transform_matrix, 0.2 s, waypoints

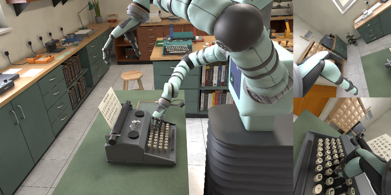R 412 -54 81, 9 11 -99, 63 76 14, 3, tips 13 28 104, 13 51 105, 6 37 56. L 469 240 544, 0 0 -100, -87 -50 0, 81, tips 13 10 103, 18 -89 104, 3 -90 105. Base. Camera 306 888 746, 14 -88 -46, -99 -12 -7
right matrix: -0.770 0.632 0.087 0.412 0.638 0.763 0.105 -0.054 0.000 0.137 -0.991 0.081; gripper: 0.003; thumb: 0.013 0.028 0.104; index: 0.013 0.051 0.105; middle: 0.006 0.037 0.056
left matrix: 0.502 -0.865 -0.002 0.469 -0.865 -0.502 -0.001 0.240 -0.001 0.003 -1.000 0.544; gripper: 0.081; thumb: 0.013 0.010 0.103; index: 0.018 -0.089 0.104; middle: 0.003 -0.090 0.105
base: 0.000 0.000 0.000

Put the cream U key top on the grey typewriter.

right matrix: -0.761 0.642 0.090 0.412 0.649 0.754 0.104 -0.054 -0.001 0.138 -0.990 0.080; gripper: 0.008; thumb: 0.013 0.025 0.104; index: 0.013 0.055 0.105; middle: 0.006 0.036 0.058
left matrix: 0.492 -0.871 -0.006 0.469 -0.871 -0.492 0.000 0.239 -0.003 0.005 -1.000 0.545
base: 0.000 0.000 0.001
